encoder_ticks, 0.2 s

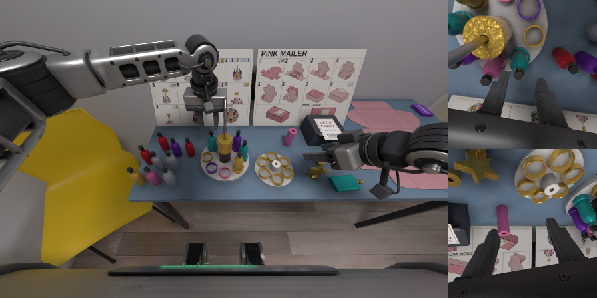R joints 105 95 -122 141 -122 45 -151, 365 -267 144, 55 28 -79, -45 89 0, 61. L joints 87 20 -90 86 -93 89 -117, 473 48 146, 0 0 -100, 5 100 0, 35. Torso joints 382. Base. Head 0 53. Camera 115 0 487, 61 0 -80, 0 -100 0
3241,3126,659,3648,660,2564,331,61,3039,2272,1026,3023,992,3058,720,35,382,0,0,2048,2047,2647

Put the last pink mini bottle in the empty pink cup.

3242,3126,659,3648,659,2565,332,61,3049,2348,1034,3121,1003,3072,741,35,382,0,0,2048,2047,2647
